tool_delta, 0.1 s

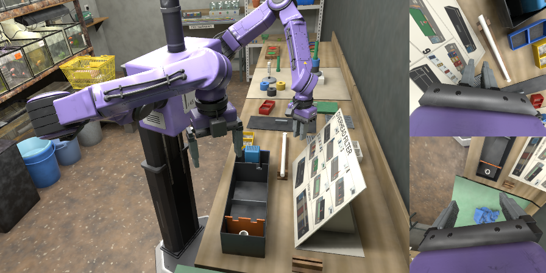R -12 412 570, 0 100 0, 96 0 26, 94. L 299 624 951, 0 100 -1, -57 0 82, 19. Base. Camera 791, -5 53 85, 100 10 0

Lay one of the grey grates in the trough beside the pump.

R500500500 L442532498499499488504 B500500500
